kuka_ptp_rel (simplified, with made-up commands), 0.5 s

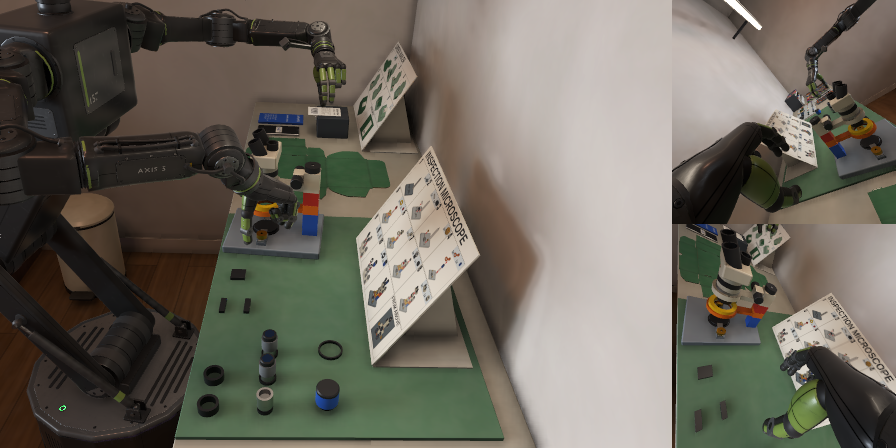R joints 87 58 -90 93 103 -53 -25, 525 -230 214, -1 0 -100, 57 82 0, 73, tips 15 3 125, 24 90 126, 6 91 126, -10 40 66, -21 39 60. L joints 67 64 -62 72 142 -67 -76, 536 310 278, 19 -47 -87, -32 81 -50, 51, tips 15 -14 124, 24 -80 125, 6 -80 125, -10 -41 66, -21 -39 59. Torso joints 436. Base. Camera 754 -1055 778, -10 84 -54, 99 16 6

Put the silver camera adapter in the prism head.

R: PTP_REL {A1 -12.58, A2 -1.22, A3 3.81, A4 -22.01, A5 12.51, A6 -0.35, A7 -29.46}
R: GRIP(72.3)
L: PTP_REL {A1 -0.11, A2 -0.01, A3 -0.01, A4 -0.01, A5 0.03, A6 0.05, A7 -0.12}
L: GRIP(50.8)
SET_torso({t1 0.9})
